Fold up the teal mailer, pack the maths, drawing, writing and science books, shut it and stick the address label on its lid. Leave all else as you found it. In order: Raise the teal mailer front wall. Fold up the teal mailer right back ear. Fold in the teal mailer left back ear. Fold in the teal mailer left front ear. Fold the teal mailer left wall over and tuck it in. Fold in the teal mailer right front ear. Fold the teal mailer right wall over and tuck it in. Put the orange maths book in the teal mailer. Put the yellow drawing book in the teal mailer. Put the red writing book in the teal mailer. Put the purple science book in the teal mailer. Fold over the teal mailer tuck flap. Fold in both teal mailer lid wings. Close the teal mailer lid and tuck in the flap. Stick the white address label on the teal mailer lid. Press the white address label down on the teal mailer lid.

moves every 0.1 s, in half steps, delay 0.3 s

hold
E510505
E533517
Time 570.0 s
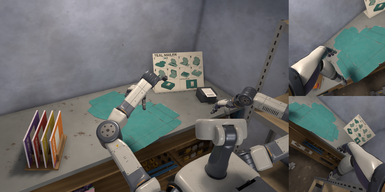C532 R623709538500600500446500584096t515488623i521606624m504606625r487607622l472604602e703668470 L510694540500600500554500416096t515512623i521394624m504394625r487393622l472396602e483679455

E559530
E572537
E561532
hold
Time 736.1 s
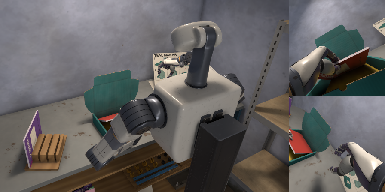C532 R548690615477596512414474544047t515516625i524577625m507578626r490540566l479539559e636683551 L490740571474554580531583454001t515463624i523447626m505447623r490457556l478458551e473708453

L500502500493500497500t503480492i498512495m500508496
L498504499482500492500t501500500i500501500m500501500
L498508499476500486500t500502500i500498500m500498500e486494493
L498514499473502483500t500502499i499495500m500495500
L500518500469502481500t500507499i501483501m500488501r500501502l500501501
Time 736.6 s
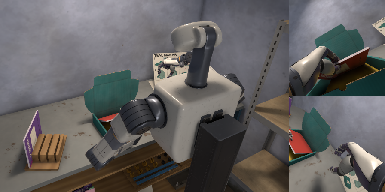C532 R548690615477596512414474544047t515516625i524577625m507578626r490540566l479539559e636683551 L491741571474557578532581451002t515464624i524447626m505447623r490457556l478458551e473708453

L498522499467500480500t500520499i500474499m500476501r500500504l501503503
L499520502468500478500t500525499m501479501r500501504l501502505
L499522502466500478500t500521499m501487501
L498518504466500478500t500513499r500503504l500500502
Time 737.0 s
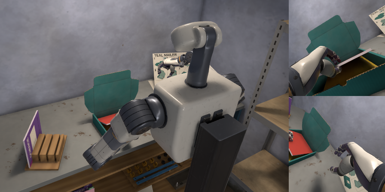C532 R548690615477596512414474544047t515516625i524577625m507578626r490540566l479539559e636683551 L491744571483573566540566437020t515472624i524436627m505438624r490458557l478459551e471707452

L498520504466500478500t500506499r500502504l500500502e481478531
L496522503465500479500t499503500r500501504
L496522503465500479500t499498500r500500502l500500502
L497524501465500479500t498497501r500500502
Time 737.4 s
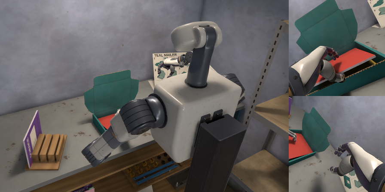C532 R548690616477596512414474544047t515516625i524577625m507578626r490540566l479539559e636683551 L491749571494588548549544425061t516496623i523419625m506420625r490460562l479461556e469705455

L497526501466500478500t498496501l500500502
L497524501468500478500t498496501
L497520501471500482500t497496500l501500501
L498512499475500484500t499492499i500503500m500504499r500500499e494478531
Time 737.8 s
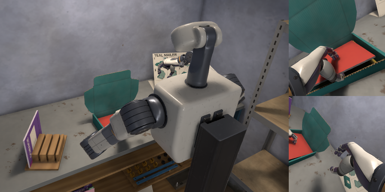C532 R548690615477596512414474544047t515516625i524577625m507578626r490540566l479539559e636683551 L491753571507596526553519417058t517493624i523419625m506420625r490460566l478461558e466700461

L500504500480502486500t500483498i500509499m500508498r500500497l501499498
L500486500485502489500t500499500i500500501m500499500r500499500l500500501
L503468499r500500501l500500501
L498442499498498499500
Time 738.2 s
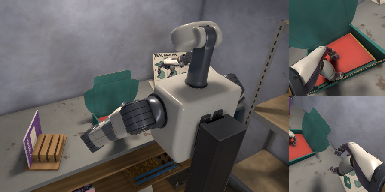C532 R548690616477596512414474544047t515516625i524577625m507578626r490540566l479539559e636683551 L491757570520598507554495416050t515486624i523421625m506422625r490460566l479461559e465696468

L495424496
L480414482501494503500
L457416460505486504500e450480465
L435424441507478508500e440482443
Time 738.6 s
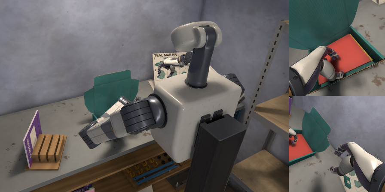C532 R548690615477596512414474544047t515516625i524577625m507578626r490540566l479539559e636683551 L491749570523597503554490417051t515486624i523420626m506420625r490460566l479461560e463693470

L423432429509474509500
L420438425507474508500
L420444425507474508500
L420442425508474511500
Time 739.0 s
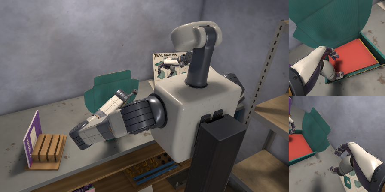C532 R548690616477596512414474544047t515516625i524577625m507578626r490540566l479539559e636683551 L482733562518598509563495422051t515487624i523420626m506420625r490460566l479461560e454690464

L422444426508474511500e458474429
L419442427507474510500e459468432
L419444427507472508500e463466432
L417448428507472508500
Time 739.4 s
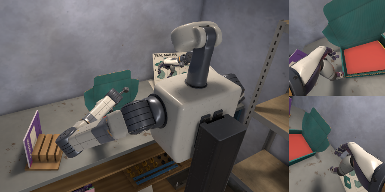C532 R548690615477596512414474544047t515516625i524577625m507578626r490540566l479539559e636683551 L466722547510598517576504435051t515487624i523420626m506420625r490460566l479461560e445687449

L412454432506472507500
L403464439502472505500
L394478448502472501500
L385492457499470497500e481466456
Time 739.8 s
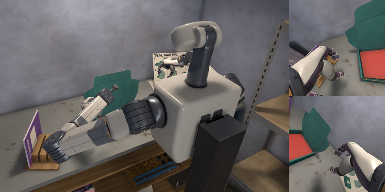C532 R548690615477596512414474544047t515516625i524577625m507578626r490540566l479539559e636683551 L450711533501597524586511450051t515487624i523420626m506420625r490460566l479461560e438681435

L381502466498470495500e484468468
L380508473496470494500
L379512474496472494500
L379512474494472493500
